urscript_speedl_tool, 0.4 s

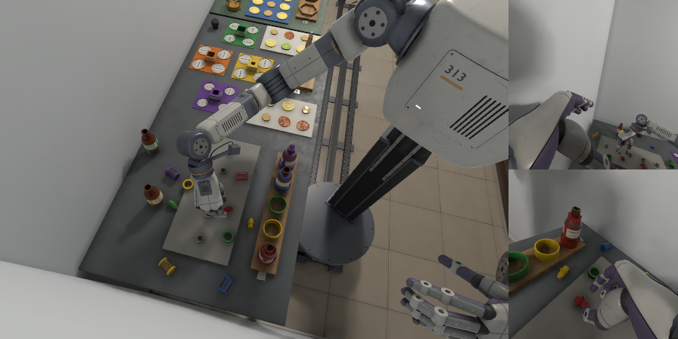R -51 806 284, 26 96 2, 8 0 -100, 15, tips 15 26 124, 15 68 125, 6 43 74, -10 40 66, -22 39 60. L 296 446 53, -57 52 63, 82 41 40, 96, tips 15 11 123, 21 -104 125, 4 -104 125, -13 -105 122, -28 -103 103. Base. Camera 860, 4 89 45, 100 -5 0

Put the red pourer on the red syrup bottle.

speedl(in_tool([-0.013, 0.001, 0.072, 0.00, -0.01, -0.03]), a=5) # right
rq_move(231) # right
set_thumb([0.000, 0.010, 0.000]) # right
set_index([0.000, -0.010, 0.000]) # right
set_middle([0.000, 0.000, 0.000]) # right
set_ring([0.000, 0.000, 0.000]) # right
set_little([0.000, 0.000, 0.000]) # right
speedl(in_tool([0.000, 0.000, 0.000, 0.00, 0.00, 0.00]), a=5) # left
rq_move(0) # left
set_thumb([0.000, 0.000, 0.000]) # left
set_index([0.000, 0.000, 0.000]) # left
set_middle([0.000, 0.000, 0.000]) # left
set_ring([0.000, 0.000, 0.000]) # left
set_little([0.000, 0.000, 0.000]) # left
set_base([0.000, 0.000, 0.000])
